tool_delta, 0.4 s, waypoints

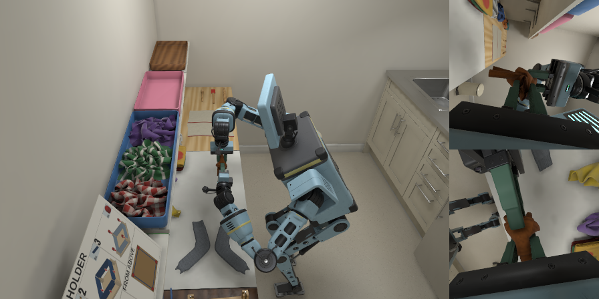R 4 1086 1262, 2 100 -1, -100 2 -4, 21. L 5 1078 1219, -4 -5 100, 8 -100 -5, 20. Base. Camera 1348, 1 62 78, 100 -2 0

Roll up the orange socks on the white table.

R500500500500500501495 L501501475500500500499 B500499500
